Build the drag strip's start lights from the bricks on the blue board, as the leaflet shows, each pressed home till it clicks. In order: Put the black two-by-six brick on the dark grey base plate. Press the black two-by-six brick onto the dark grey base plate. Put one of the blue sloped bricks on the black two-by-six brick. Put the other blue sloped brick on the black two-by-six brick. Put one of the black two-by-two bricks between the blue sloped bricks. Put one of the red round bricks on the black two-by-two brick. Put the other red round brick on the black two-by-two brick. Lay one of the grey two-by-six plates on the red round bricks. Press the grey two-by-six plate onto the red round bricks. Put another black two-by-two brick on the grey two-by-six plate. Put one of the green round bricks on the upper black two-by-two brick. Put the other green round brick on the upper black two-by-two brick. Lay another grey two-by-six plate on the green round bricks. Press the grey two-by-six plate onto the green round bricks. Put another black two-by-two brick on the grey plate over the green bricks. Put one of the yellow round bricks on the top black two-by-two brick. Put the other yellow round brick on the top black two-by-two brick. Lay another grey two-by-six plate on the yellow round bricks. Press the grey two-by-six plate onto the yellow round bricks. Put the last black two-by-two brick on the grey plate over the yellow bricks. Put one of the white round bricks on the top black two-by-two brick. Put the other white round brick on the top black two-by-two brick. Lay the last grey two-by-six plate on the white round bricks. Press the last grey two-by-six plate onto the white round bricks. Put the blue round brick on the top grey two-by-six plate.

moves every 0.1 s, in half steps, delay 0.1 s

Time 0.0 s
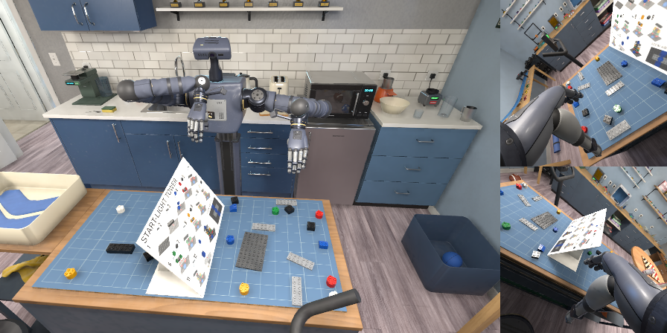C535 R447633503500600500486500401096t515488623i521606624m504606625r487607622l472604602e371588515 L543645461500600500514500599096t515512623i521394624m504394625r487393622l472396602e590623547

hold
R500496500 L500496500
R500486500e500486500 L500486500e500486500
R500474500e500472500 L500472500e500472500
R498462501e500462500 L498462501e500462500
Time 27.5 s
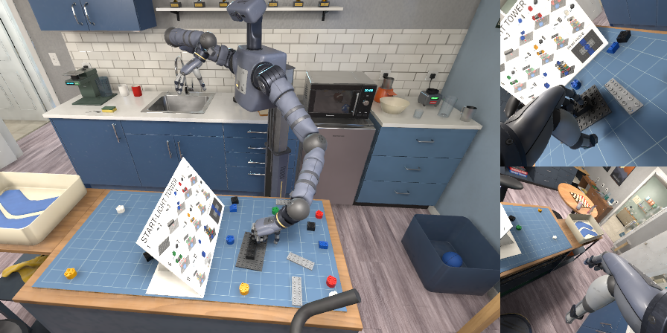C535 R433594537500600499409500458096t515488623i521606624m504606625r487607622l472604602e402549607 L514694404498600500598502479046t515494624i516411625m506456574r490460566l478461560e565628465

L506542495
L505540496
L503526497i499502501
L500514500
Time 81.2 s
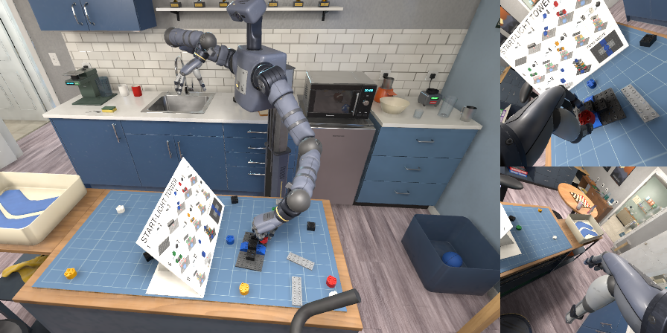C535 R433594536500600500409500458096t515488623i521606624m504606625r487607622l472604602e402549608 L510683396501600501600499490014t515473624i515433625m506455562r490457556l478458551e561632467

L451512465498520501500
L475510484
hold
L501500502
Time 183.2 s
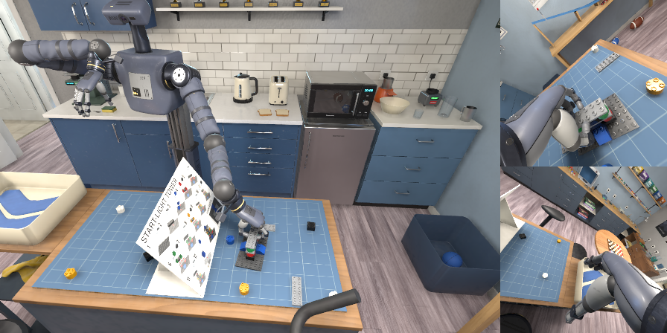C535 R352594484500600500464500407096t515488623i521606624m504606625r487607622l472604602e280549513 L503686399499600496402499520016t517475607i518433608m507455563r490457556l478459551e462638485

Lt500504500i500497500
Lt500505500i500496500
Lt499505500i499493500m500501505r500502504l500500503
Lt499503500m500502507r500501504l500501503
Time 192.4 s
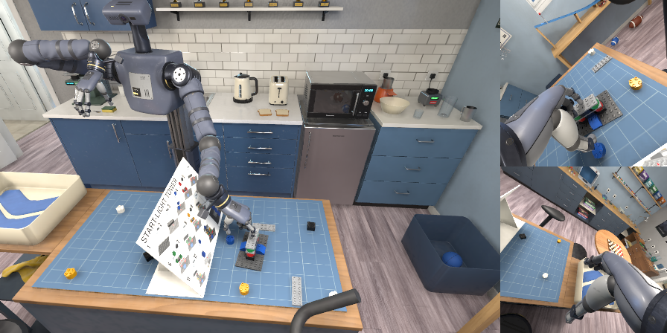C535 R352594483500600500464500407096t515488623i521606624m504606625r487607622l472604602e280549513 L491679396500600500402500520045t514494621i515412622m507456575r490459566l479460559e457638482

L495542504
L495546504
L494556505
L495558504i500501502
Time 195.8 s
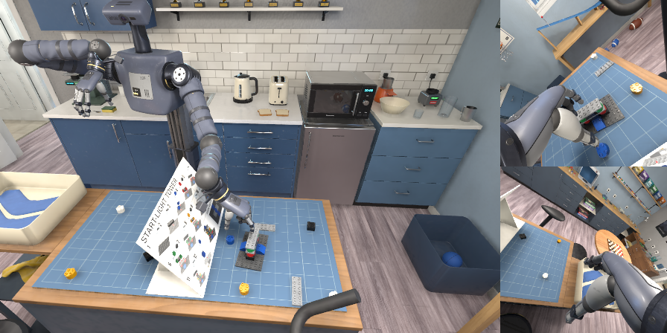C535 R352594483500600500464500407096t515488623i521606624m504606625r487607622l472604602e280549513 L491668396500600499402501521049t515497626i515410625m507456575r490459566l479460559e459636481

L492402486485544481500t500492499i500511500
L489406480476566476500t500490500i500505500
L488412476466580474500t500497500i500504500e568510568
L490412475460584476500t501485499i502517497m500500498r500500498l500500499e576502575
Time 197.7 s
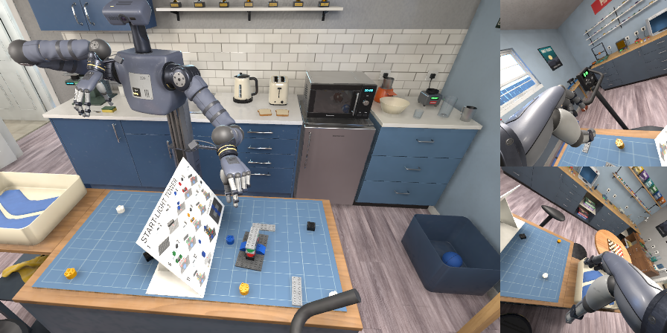C535 R352594484500600500464500407096t515488623i521606624m504606625r487607622l472604602e280549513 L487628386505587451461547579030t515484624i515423625m506456574r490460566l479461560e482634501

B492500510
B478500526
L506496508 B464499544
R511494517 L512494518 B453497558
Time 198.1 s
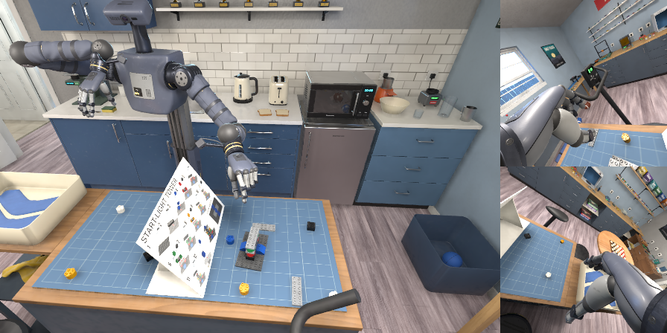C535 R357595485501600501468501405096t515488623i521606624m504606625r487607622l472604602e284549514 L497629395508587452458547578030t515484624i515423625m506456574r490460566l479461560e486634508

R515494521 B447497565
L508494517 B445497563
B450497557
B461498547
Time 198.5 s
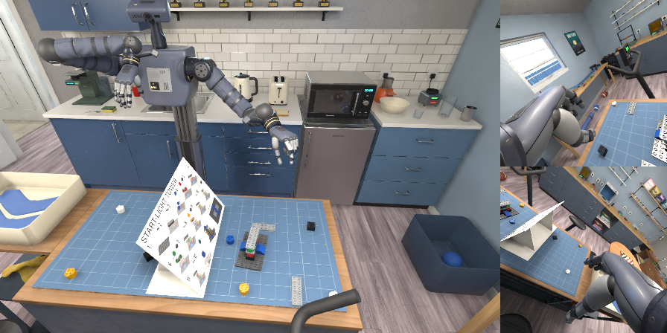C535 R383594508500600500487499401096t515488623i521606624m504606625r487607622l472604602e302549517 L537628445516587453444547568030t515484624i515423625m506456574r490460566l479461560e502634549

L489502486 B475499529
R492504483 L492506483 B489499510
L495506484 B500500494
R497502490 B506499479
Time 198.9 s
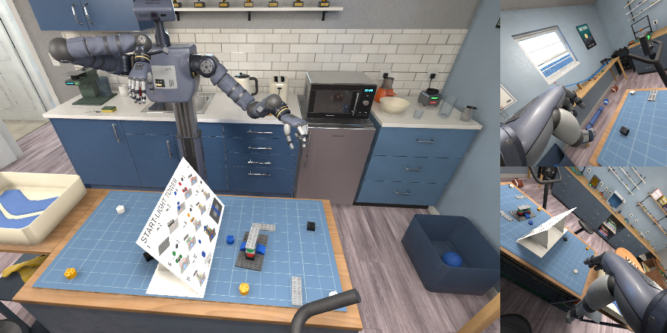C535 R389594516500600499494499400096t515488623i521606624m504606625r487607622l472604602e312549521 L548628465520587454439547563030t515484624i515423625m506456574r490460566l479461560e507634572

B510499465
L493498498 B513499452
R494500502 L492496499 B515499443
L493498498 B517499435
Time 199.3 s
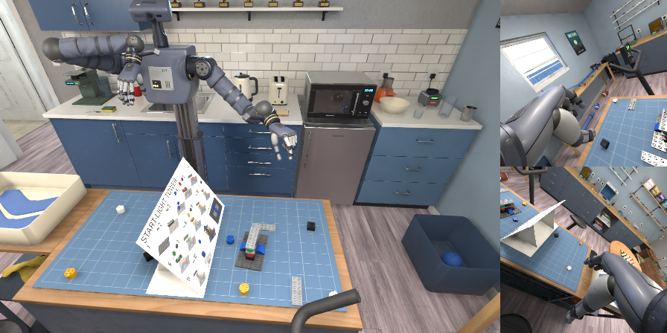C535 R377594512500600500482500402096t515488623i521606624m504606625r487607622l472604602e303549526 L529628442514587452447547570030t515484624i515423625m506456574r490460566l479461560e503635557

R496500498 L496500498500502500500 B518498429
L497500497 B519498426
B519498428
B518498433
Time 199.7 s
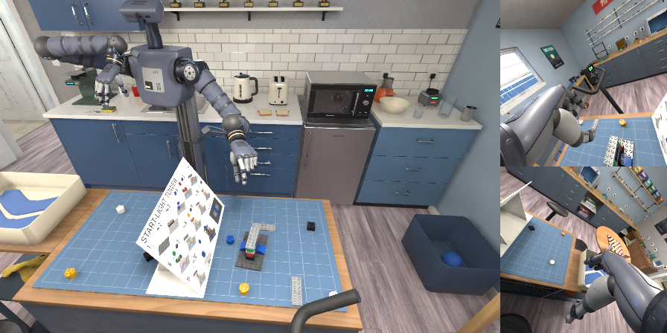C535 R355594509500600500461500408096t515488623i521606624m504606625r487607622l472604602e286549539 L487629408503587450464547581030t515484624i515423625m506456574r490460566l479461560e488634527

B516499439
B514499448
L505498503 B511499458
R504500502 B508499470
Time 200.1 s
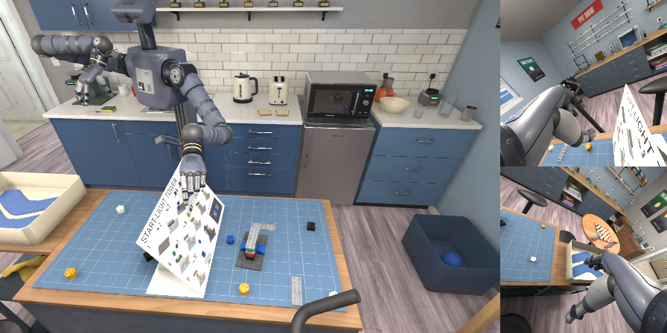C535 R337594510500600500446500416096t515488623i521606624m504606625r487607622l472604602e274549552 L449628387494587451479547586030t515484624i515423625m506456574r490460566l479461560e470634503

L505500503 B504499484
R506500501 L508500504500498500500
R507498502
hold
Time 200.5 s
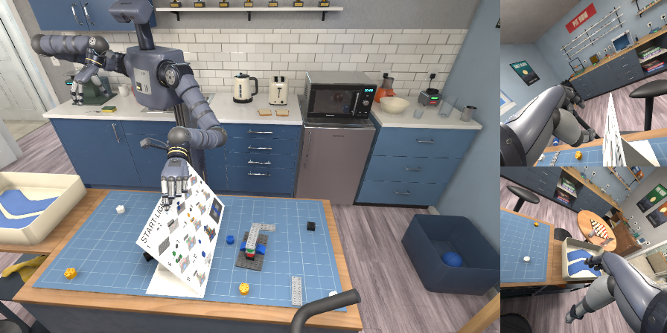C535 R333594511500600500443500418096t515488623i521606624m504606625r487607622l472604602e271549557 L441628384493587451481547586030t515484624i515423625m506456574r490460566l479461560e464634497

hold
hold
hold
hold
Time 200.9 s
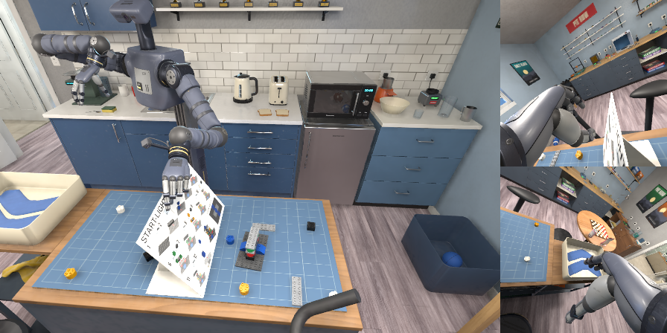C535 R333594511500600500442500418096t515488623i521606624m504606625r487607622l472604602e271549557 L441628384493587451481547586030t515484624i515423625m506456574r490460566l479461560e464634497

hold
L499496506500498500500 B500500500
L486482521502492499500
L470468537504486499500
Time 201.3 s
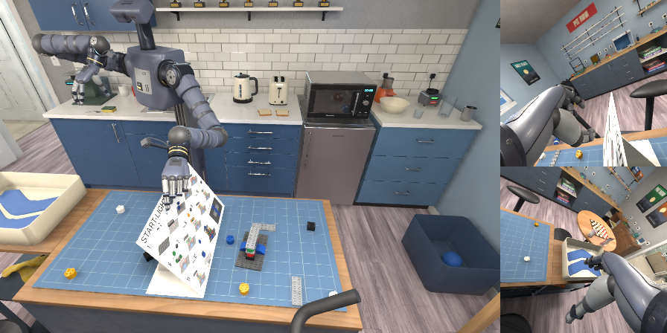C535 R334594511500600500442500418096t515488623i521606624m504606625r487607622l472604602e271549557 L441628385494587451480547586030t515484624i515423625m506456574r490460566l479461560e463635497

L458462550506482498500
L448466557506478498500
L438488563503480500500
L426516565498482501500
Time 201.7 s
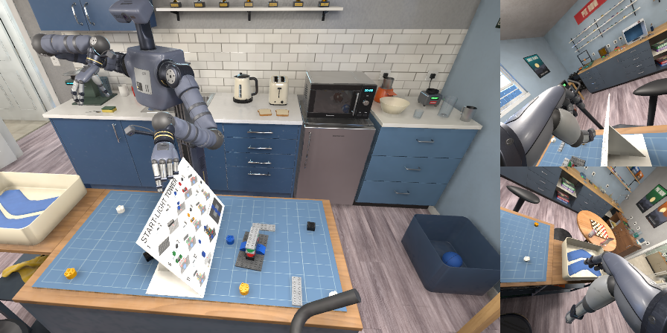C535 R333594511500600500442500418096t515488623i521606624m504606625r487607622l472604602e271549557 L432621396501589453469545584030t515484624i515423625m506456574r490460566l479461560e459636495

L417544562496486501500e460542524
L413560558494490502500e461544534
L416576549494490502500e456546541
L422584537498490504500
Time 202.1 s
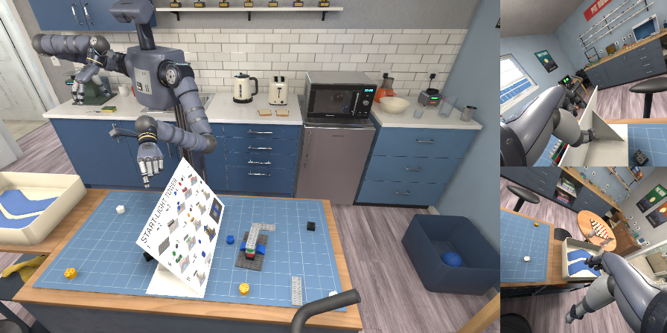C535 R333594511500600500442500418096t515488623i521606624m504606625r487607622l472604602e271549557 L415631409505587450460547579030t515484624i515423625m506456574r490460566l479461560e450645500

L437588515507488505500
L455590492515484506500
L477590462529482507500
L497590438539482510500e443484451
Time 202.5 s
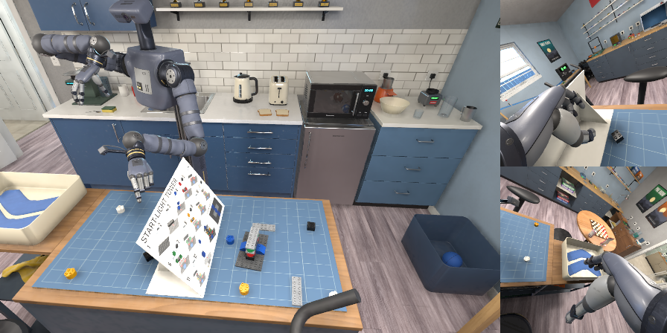C535 R333594511500600500442500418096t515488623i521606624m504606625r487607622l472604602e271549557 L403650411507590457450540577030t515484624i515423625m506456574r490460566l479461560e438652505

L512590426543482512500
L521592424543484512500
L520598432537488511500
L517600448529490507500
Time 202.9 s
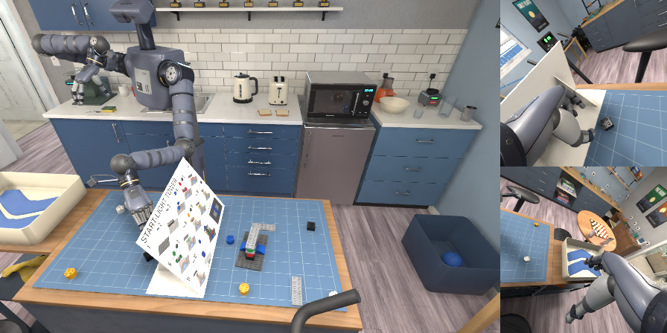C535 R333594511500600500442500418096t515488623i521606624m504606625r487607622l472604602e271549557 L405671396503599488438511578030t515484624i515423625m506456574r490460566l479461560e426647493

L512586470517494505500
L506564485507498502500
L503536495
hold
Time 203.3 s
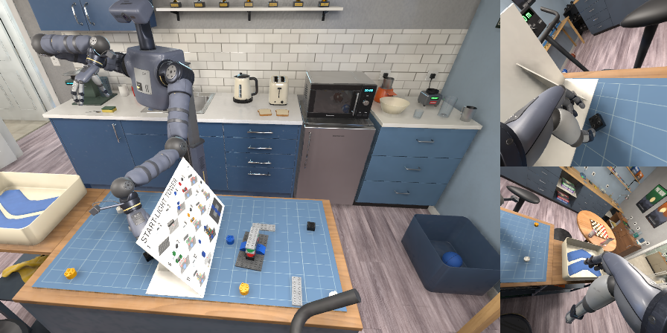C535 R333594511500600500442500418096t515488623i521606624m504606625r487607622l472604602e271549557 L406688391500600500435500576030t515484624i515423625m506456574r490460566l479461560e419641486

hold
hold
hold
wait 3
L499498498
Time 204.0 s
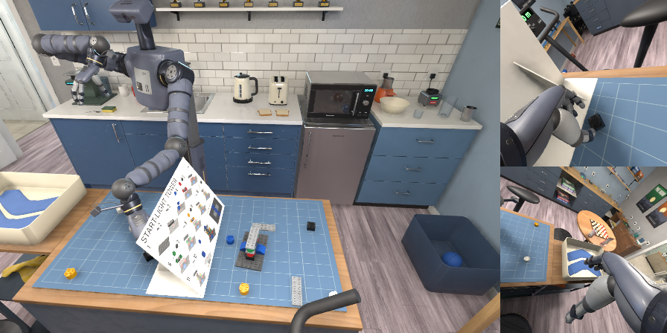C535 R333594511500600500442500418096t515488623i521606624m504606625r487607622l472604602e271549557 L407688391500600500435500576030t515484624i515423625m506456574r490460566l479461560e419641486

hold
L500500500
hold
hold
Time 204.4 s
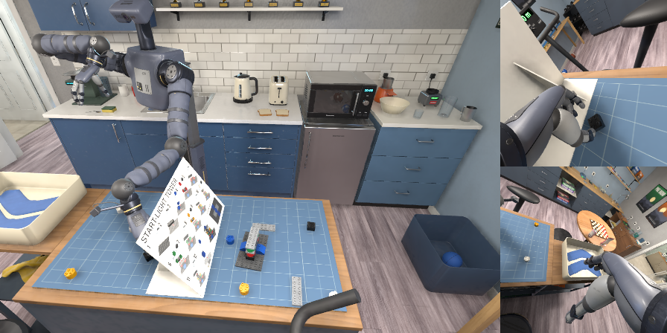C535 R333594511500600500442500418096t515488623i521606624m504606625r487607622l472604602e271549557 L407688391500600500435500576030t515484624i515423625m506456574r490460566l479461560e419641486

hold
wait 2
L498520504500498500500
L499542508t500496500i500503500
L499550508501498502500t500491499i500508499m500500499r500500499l500500499
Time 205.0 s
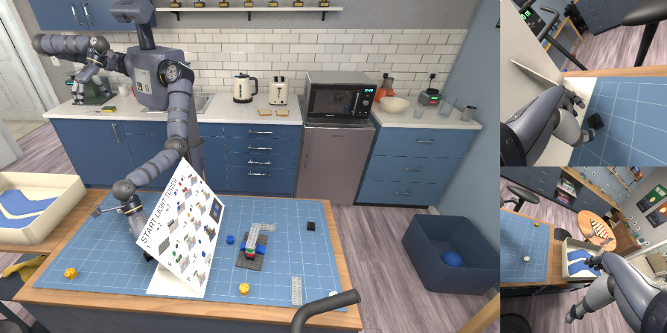C535 R333594511500600500442500418096t515488623i521606624m504606625r487607622l472604602e271549557 L406691391500600500434500575030t515484624i515423625m506456574r490460566l479461560e419641486

L500540503t500497500i500502500m500501500r500500499l501500500
L500522500t500496500i500504500m500501500r500501500
L500508500t500498501i500503501m500500501r500500501
hold
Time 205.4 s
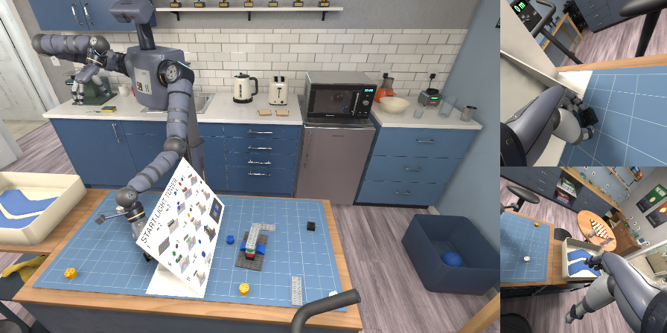C535 R333594511500600500442500418096t515488623i521606624m504606625r487607622l472604602e271549557 L406698392499600500434499575021t515478624i515428625m506457574r490460566l479461560e418642487

Lt500496500i500504500
Lt500495500i500506500
Lt500495500
Lt500492498i501509498m500500499r500500499
Lt502477492i504522492m500500497r500500497l500500498
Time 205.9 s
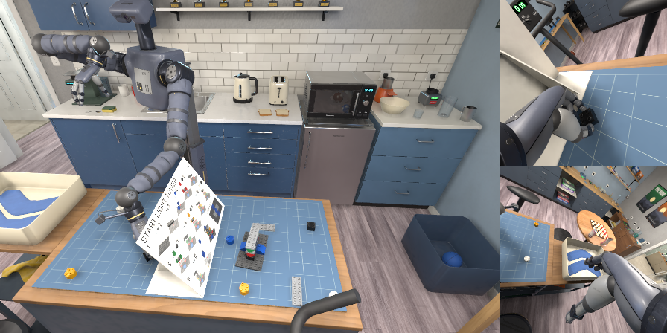C535 R333594511500600500442500418096t515488623i521606624m504606625r487607622l472604602e271549557 L406698392499600500434500575016t515475625i515432626m506457575r490460567l479461560e418642487

Lt504464485i506534484
Lt504462484i506536483m500500497r500500497l500500497
Lt504462484m500500497r500500497
Lt504462483m500500497r500500497l501500497
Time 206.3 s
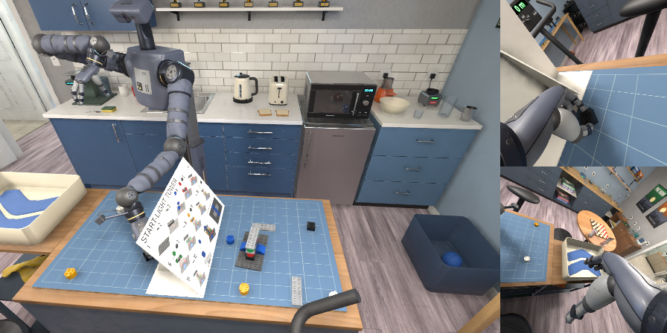C535 R333594511500600500442500418096t515488623i521606624m504606625r487607622l472604602e271549557 L406698392499600500434500575013t515473624i515434625m506457572r490460564l479461558e418642487

Li507536483m500500497r500500497
Lm500500497r500500497l500499498
L500496500m500500497l500500498
L500486500m500500497r500499497l500500498
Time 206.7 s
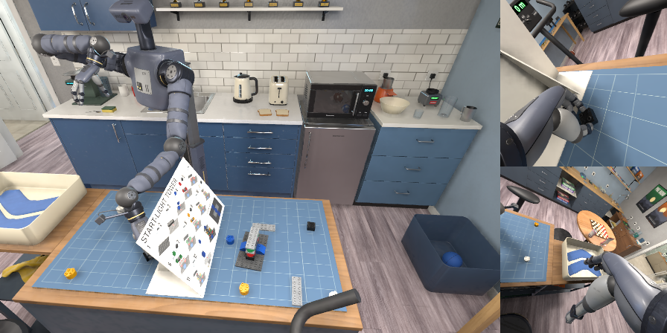C535 R333594511500600500442500418096t515488623i521606624m504606625r487607622l472604602e271549557 L406698392500600500434500575013t515473624i515433625m507456568r490460560l479460554e418642487

L500470500
L498442501499500498500m500499497l500499498
L497416503497500500500
L491394508492498499500r499499499e514500502
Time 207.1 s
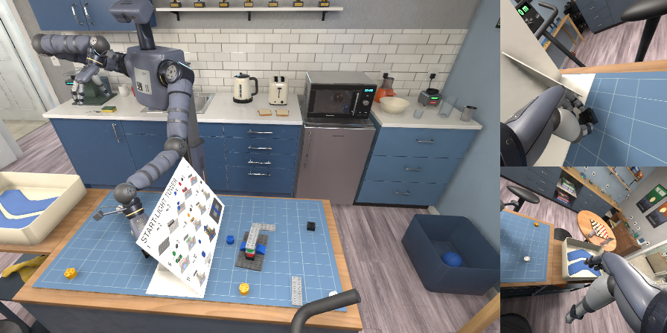C535 R333594511500600500442500418096t515488623i521606624m504606625r487607622l472604602e271549557 L406691392500600500434500575013t515473624i515433625m507456564r491459557l479460552e419642487

L483384514487498500500e513502503
L471382521479498499500r499499499l500499499
L460384527470498498500
L445394537460498499500
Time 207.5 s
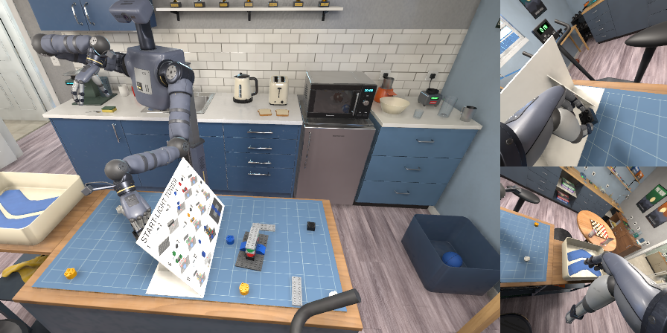C535 R333594511500600500442500418096t515488623i521606624m504606625r487607622l472604602e271549557 L403667394500599489433508574014t515473624i515433625m507455563r490458556l478459551e421643488

L440406543453498496500r500499499
L452418546453500496500
L474426544458502498500e519522531
L511430542463502502500e543518527
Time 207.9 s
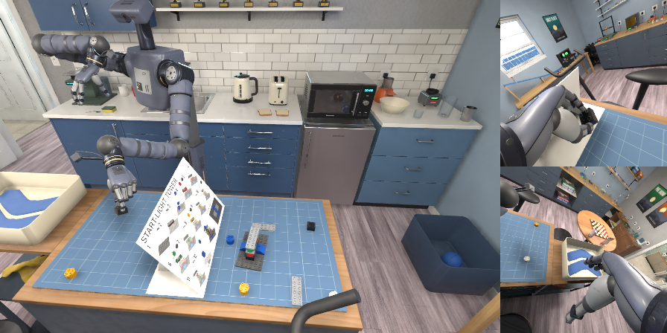C535 R333594511500600500442500418096t515488623i521606624m504606625r487607622l472604602e271549557 L392646402502591458433532567014t515473624i515433625m507455563r490458556l478458551e420648494

L548430541470502504500e561514528
L581436537477502506500
L600442532485502507500
L612448528491502508500
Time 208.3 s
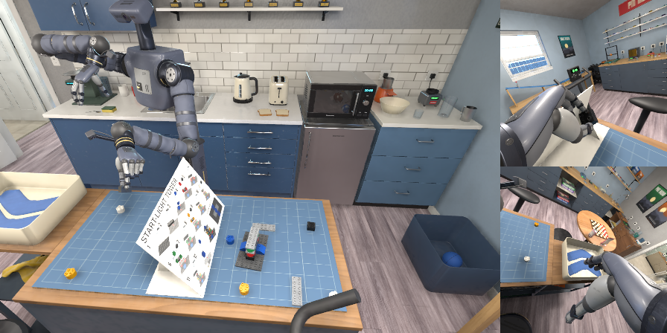C535 R333594511500600500442500418096t515488623i521606624m504606625r487607622l472604602e271549557 L400630410499579438433545558013t515473624i515433625m507455563r490457555l478458550e432651500

L615454525495500509500e579492528
L617462521499498508500
L621466516502496509500
L621474510505492509500
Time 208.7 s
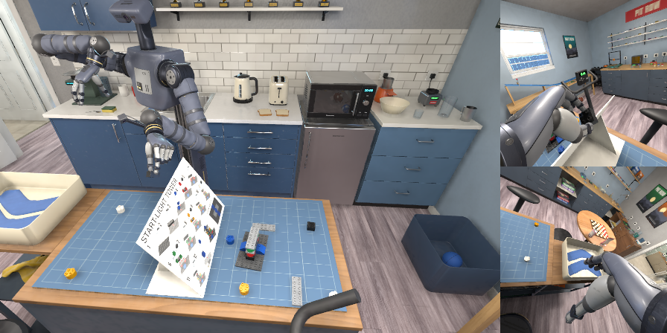C535 R333594511500600500442500418096t515488623i521606624m504606625r487607622l472604602e271549557 L425620415493575435430543557013t515473624i515433625m507455563r490457555l478458550e449650507

L623484506509490508500e543486512
L624494500515486506500e540480501
L625506492519480505500e532476492
L619522481524474504500e526472479
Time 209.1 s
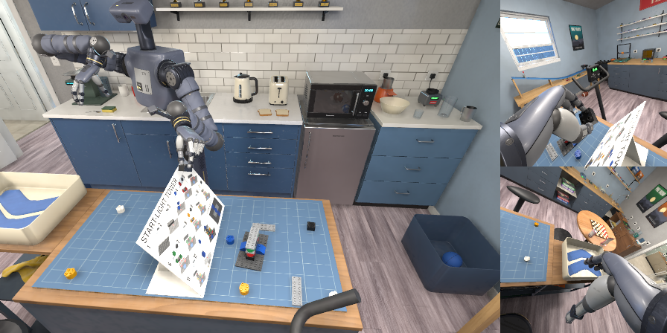C535 R333594511500600500442500418096t515488623i521606624m504606625r487607622l472604602e271549557 L452616416493579440424535555013t515473624i515433625m507455563r490457555l478458550e458646509

L612538474529472505500e525466467
L604552463537470504500e522458457
L596564456541468503500e517452448
L587576455541470503500e513450446
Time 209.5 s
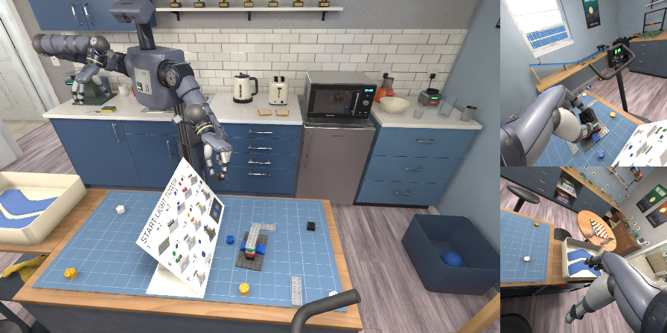C535 R333594511500600500442500418096t515488623i521606624m504606625r487607622l472604602e271549557 L477624411500591458413521545013t515473624i515433625m507455563r490457555l478458550e463639503

L580586456539472504500
L571596461535476505500
L560604467529482505500
L545612474522486505500
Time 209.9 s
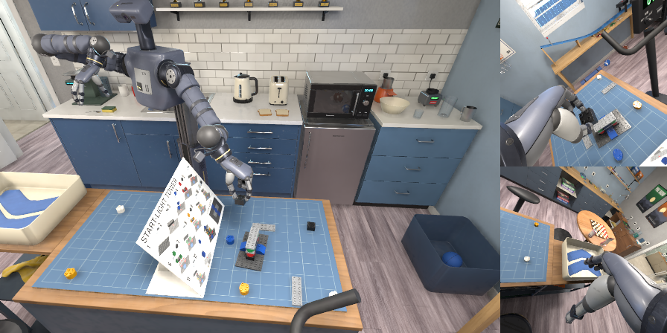C535 R333594511500600500442500418096t515488623i521606624m504606625r487607622l472604602e271549557 L495643403502599486405506530013t515473624i515433625m507455563r490457555l478458550e464629491

L533612481515490503500
L518598488510494500500
L506576495
L500542497
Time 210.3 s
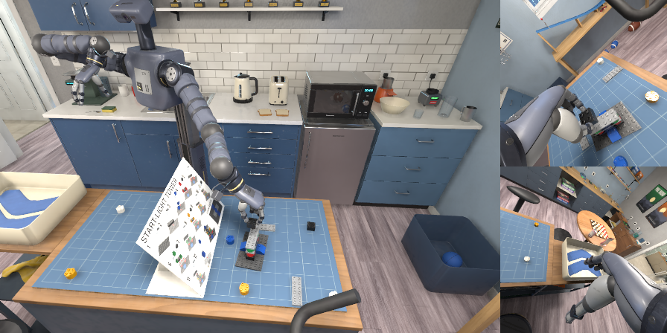C535 R333594511500600500442500418096t515488623i521606624m504606625r487607622l472604602e271549557 L503666399499600500403499523013t515473624i515433625m507455563r490457555l478458550e460624484

hold
hold
hold
hold
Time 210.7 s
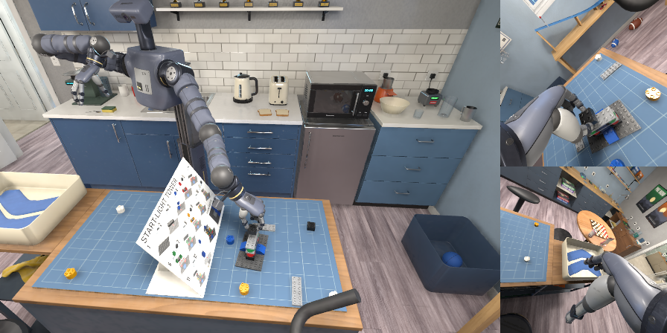C535 R333594511500600500442500418096t515488623i521606624m504606625r487607622l472604602e271549557 L503671399499600500403499522013t515473624i515433625m507455563r490457555l478458550e459624483

hold
hold
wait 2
L500512500
L499524498502502499500
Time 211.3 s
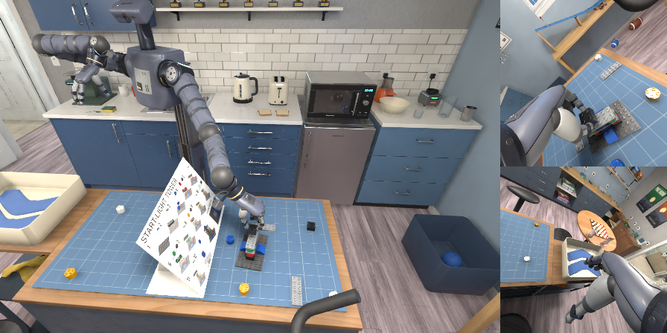C535 R333594511500600500442500418096t515488623i521606624m504606625r487607622l472604602e271549557 L503671398500600500403500523013t515473624i515433625m507455563r490457555l478458550e459624483

L499530498t503463483i507537482r500499500
L500526500
L500520500
L501512502
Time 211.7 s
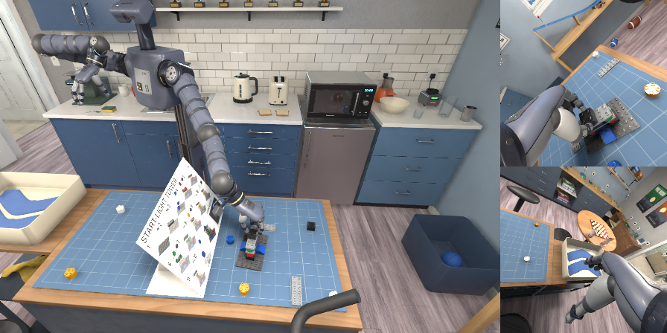C535 R333594511500600500442500418096t515488623i521606624m504606625r487607622l472604602e271549557 L503677398500600501403500523013t514473624i516433625m507455563r490457556l478458550e457625483

L500506500
hold
hold
hold
hold
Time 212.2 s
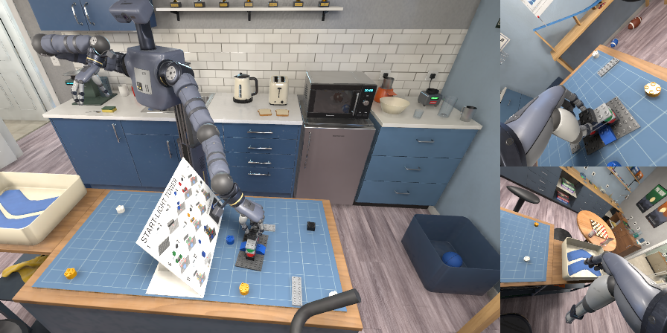C535 R333594511500600500442500418096t515488623i521606624m504606625r487607622l472604602e271549557 L503678398500600500403500523013t513473624i516433625m507455563r490457556l478458550e457624482

Lt506463484
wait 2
L500500500
L500498500
hold
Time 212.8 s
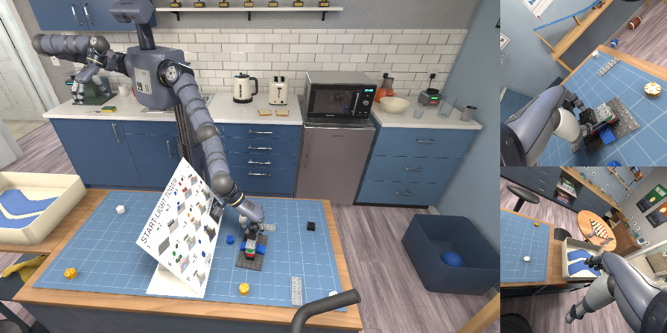C535 R333594511500600500442500418096t515488623i521606624m504606625r487607622l472604602e271549557 L503678398500600500403500523014t513473624i516433625m507455563r490457556l478458550e457625482

L500498500t507463484
hold
hold
hold
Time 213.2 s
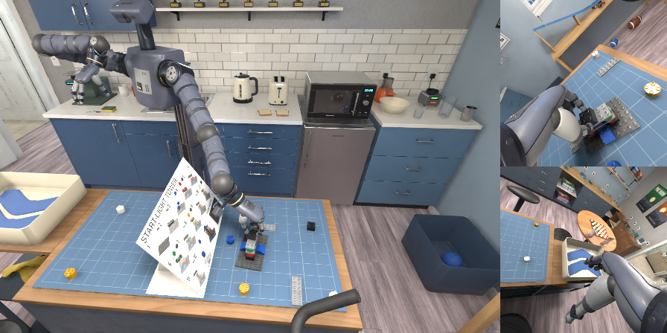C535 R333594511500600500442500418096t515488623i521606624m504606625r487607622l472604602e271549557 L503678398500600500403500523014t515473624i516434625m507455563r490457556l478458550e457625483

L500500500500490500500
L500502500500484500500
L500502500500488500500
hold
